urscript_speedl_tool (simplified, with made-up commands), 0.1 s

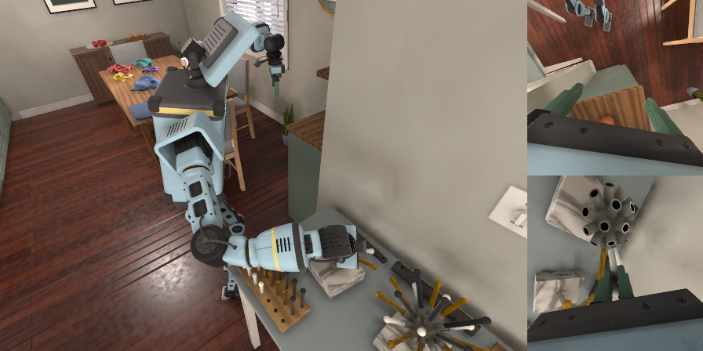R 238 704 479, 48 77 41, 11 -52 85, 10. L 29 525 1298, 0 100 0, -8 0 100, 110. Base. Camera 1742, -4 64 77, 100 6 0

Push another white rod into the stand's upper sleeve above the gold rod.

right: speedl(in_tool([0.018, 0.008, 0.029, 0.00, -0.03, -0.02]), a=5)
right: rq_move(255)
left: speedl(in_tool([0.000, 0.000, 0.000, 0.00, 0.00, 0.00]), a=5)
left: rq_move(0)
set_base([0.000, 0.000, 0.00])
